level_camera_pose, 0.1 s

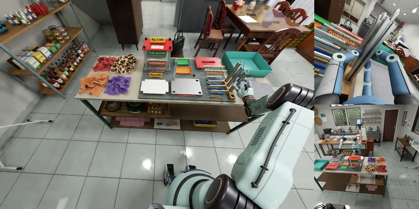R 615 563 574, 5 0 100, 100 -1 -5, 20, tips 0 -20 147, 13 11 146, -13 11 145. Base. Camera 1507, 0 84 55, 100 0 0
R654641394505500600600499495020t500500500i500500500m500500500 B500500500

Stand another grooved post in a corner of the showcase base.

R654641393505500600600499495005t500512495i496491497m504492497
